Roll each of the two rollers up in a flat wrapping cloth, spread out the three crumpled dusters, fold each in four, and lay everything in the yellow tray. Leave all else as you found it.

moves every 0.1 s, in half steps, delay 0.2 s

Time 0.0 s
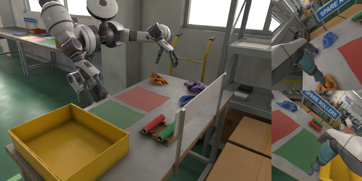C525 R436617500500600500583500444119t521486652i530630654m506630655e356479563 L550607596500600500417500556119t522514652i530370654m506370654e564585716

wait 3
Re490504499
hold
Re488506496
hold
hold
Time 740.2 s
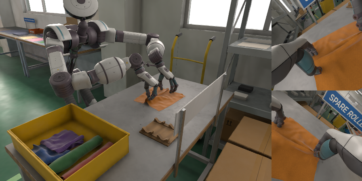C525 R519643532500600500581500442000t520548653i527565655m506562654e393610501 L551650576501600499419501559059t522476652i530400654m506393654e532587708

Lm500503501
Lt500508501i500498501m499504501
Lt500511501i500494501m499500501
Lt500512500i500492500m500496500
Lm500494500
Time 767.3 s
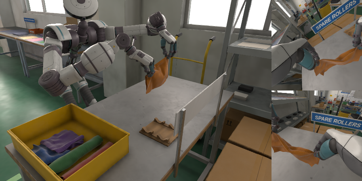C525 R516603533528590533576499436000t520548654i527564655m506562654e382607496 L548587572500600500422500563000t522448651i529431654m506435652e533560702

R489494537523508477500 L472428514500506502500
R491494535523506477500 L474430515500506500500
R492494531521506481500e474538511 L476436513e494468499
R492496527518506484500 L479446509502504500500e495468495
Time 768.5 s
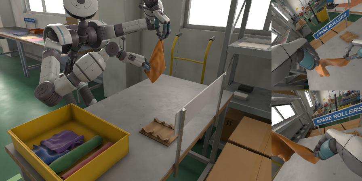C525 R513599549557562555569500428000t520548654i527564655m506562654e371625500 L536557578500600500427500568000t522448651i529431654m506435652e531547701

hold
hold
hold
R500498500t504525490i502483493m500496497
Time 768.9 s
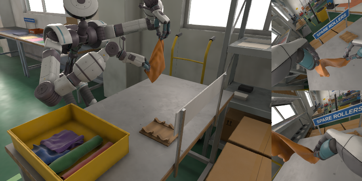C525 R513599549557562555569500428000t520548654i527564655m506562654e371625500 L536557578500600500427500568000t522448651i529431654m506435652e531547701

R498496498502502498500t503508496i502500499m499507500
R493494493503504496500t501491499i501508498m500513500
R488492486503504496500t500484500i499518500m500519501
R484490482503504496500t501482501i499520500m500515501
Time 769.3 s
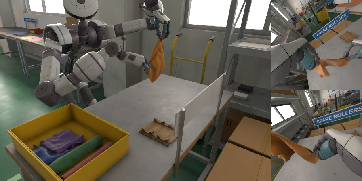C525 R513598548557561555569500428000t521548653i531565655m506564653e371625500 L536557578500600500427500568000t522448651i529431654m506435652e531547701

R483492477502504498500t500491501i500512501
R481494477502504498500t500498500i500503500
R481494477502504498500i500499500
R483492477503504496500
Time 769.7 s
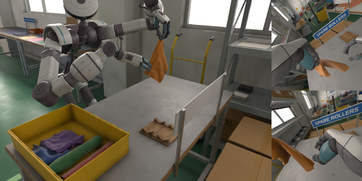C525 R510596545560559554567500426030t521533653i529583655m506582654e367625500 L536557578500600500427500568000t522448651i529431654m506435652e531547701

R483492475i500499500
R483496475502502498500
R483496477502504498500
R483496477503504496500
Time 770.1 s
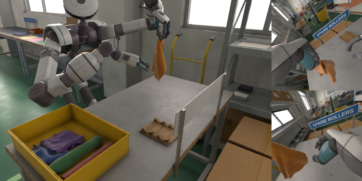C525 R506595540563557553565500424031t521532653i530584655m506584654e361625499 L536557578500600500427500568000t522448651i529431654m506435652e531547701

R481494477e471492494
R481494477502502498500e471490494
R483494477502504498500e474492496 L500500500
R485496480
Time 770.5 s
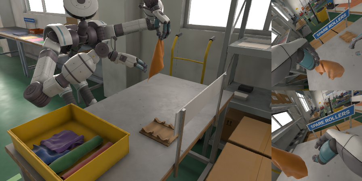C525 R503594535565555553563500422031t521532653i530583655m506584654e355625498 L536557578500600500427500568000t522448651i529431654m506435652e531547701

R488498482502502498500
R492498487
R493498491
R497498495
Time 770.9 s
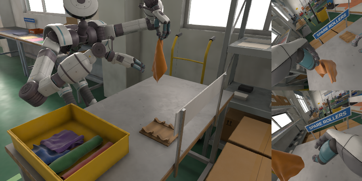C525 R500593530566554552562500421031t521532653i530583655m506584654e351623497 L536557578500600500427500568000t522448651i529431654m506435652e531547701

hold
hold
hold
hold
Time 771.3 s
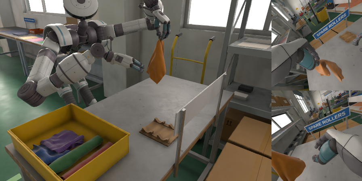C525 R499593529567553552561500421031t521532653i530583655m506584654e349623497 L536557578500600500427500568000t522448651i529431654m506435652e531547701

hold
hold
hold
hold
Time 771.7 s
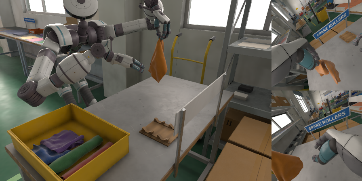C525 R499593529567553552561500421031t521532653i530583655m506584654e349623497 L536557578500600500427500568000t522448651i529431654m506435652e531547701

hold
hold
hold
hold
